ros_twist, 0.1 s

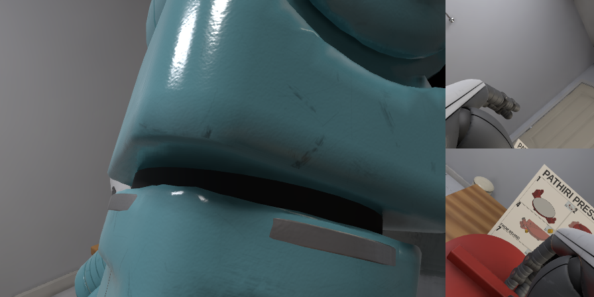R 495 -106 196, -3 5 -100, 93 36 -1, 8, tips 16 29 124, 22 51 126, 5 52 125. L 408 188 333, 55 -82 17, -81 -57 -11, 96, tips 15 12 123, 21 -106 124, 4 -106 125. Base. Camera -73 320 466, 88 -43 -21, -43 -90 4

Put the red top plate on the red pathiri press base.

right_twist: {linear: {x: 0.000, y: 0.000, z: 0.000}, angular: {x: 0.00, y: 0.00, z: 0.00}}
right_gripper: {position: 0.000}
right_thumb: {thumb_x: 0.000, thumb_y: 0.000, thumb_z: 0.000}
right_index: {index_x: 0.000, index_y: 0.000, index_z: 0.000}
right_middle: {middle_x: 0.000, middle_y: 0.000, middle_z: 0.000}
left_twist: {linear: {x: 0.000, y: 0.000, z: 0.000}, angular: {x: 0.00, y: 0.00, z: 0.00}}
left_gripper: {position: 0.096}
left_thumb: {thumb_x: 0.000, thumb_y: 0.000, thumb_z: 0.000}
left_index: {index_x: 0.000, index_y: 0.000, index_z: 0.000}
left_middle: {middle_x: 0.000, middle_y: 0.000, middle_z: 0.000}
cmd_vel: {linear: {x: 0.076, y: -0.259}, angular: {z: 0.00}}
